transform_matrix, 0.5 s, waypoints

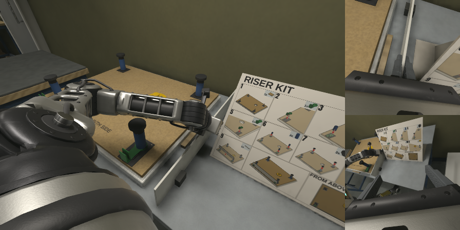R 296 -258 1137, 52 62 -58, 63 -74 -22, 110. L 487 317 832, 68 18 -71, 25 -97 0, 6. Base. Head 50 38. Camera 96 66 1229, 51 60 -62, 77 -64 0
right matrix: 0.570 0.634 0.522 0.296 0.253 -0.741 0.622 -0.258 0.781 -0.222 -0.583 1.137; gripper: 0.110
left matrix: 0.687 0.250 0.682 0.487 0.176 -0.968 0.178 0.317 0.705 -0.002 -0.709 0.832; gripper: 0.006
base: 0.000 0.000 0.000
head: 0.872 0.664

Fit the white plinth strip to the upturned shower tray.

left matrix: 0.687 0.251 0.683 0.487 0.176 -0.968 0.178 0.317 0.705 -0.002 -0.709 0.872; gripper: 0.000
